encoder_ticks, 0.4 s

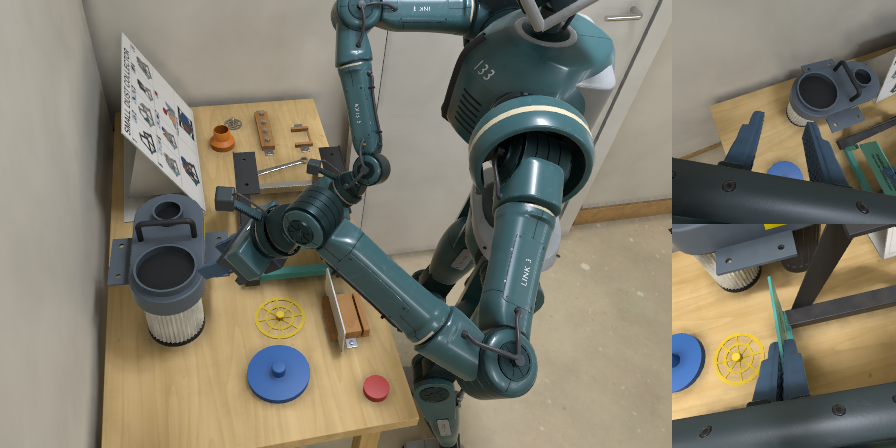R joints 96 -13 -135 102 35 -63 -50, 418 89 154, 66 20 -73, 28 -96 0, 2. L joints 16 69 7 114 -107 75 7, 492 398 398, 68 -18 -71, -26 -96 0, 40. Torso joints 492. Base. Camera 298 965 1084, 3 -70 -72, -99 -11 6
3139,1903,510,3214,2447,1335,1483,2,2225,2829,2123,3341,833,2897,2122,40,492,0,0,2048

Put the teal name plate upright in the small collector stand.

3093,1922,534,3198,2425,1305,1443,0,2237,2832,2117,3339,837,2901,2124,40,488,0,0,2048
